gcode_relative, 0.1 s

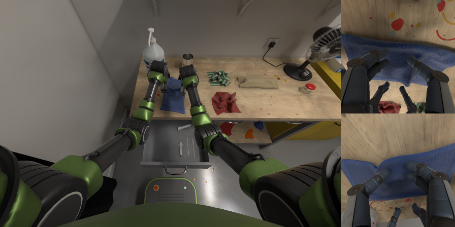R 718 -85 955, 1 7 -100, -98 21 0, 33, tips 0 -26 145, 12 24 147, -12 24 147. L 730 37 968, -1 -7 -100, 100 -9 0, 33, tips 0 26 145, 12 -25 147, -12 -24 146. Base. Head 0 58. Camera 105 0 1645, 53 0 -85, 0 -100 0

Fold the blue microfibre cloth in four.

T1 G91 G1 X0.4 Y0.5 Z-3.7 A0.0 B0.0 C0.0 S33.3
T2 G91 G1 X2.8 Y-1.9 Z-7.4 A0.0 B0.0 C0.0 S32.8
